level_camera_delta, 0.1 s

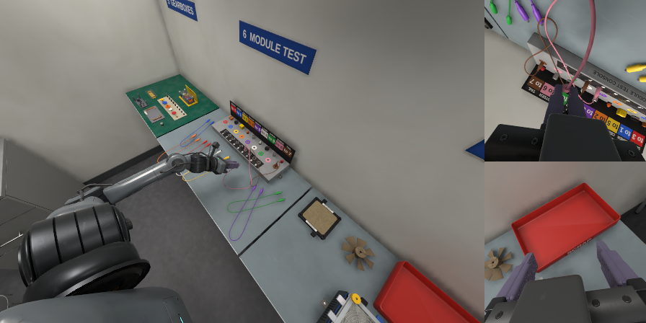R 501 573 -218, 71 67 20, 27 0 -96, 94. L -36 674 457, 74 57 36, -60 33 73, 11. Base. Head 50 55. Camera 798, 0 82 58, 100 0 0

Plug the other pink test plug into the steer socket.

R500500500 L525489511469478492489 B500500500
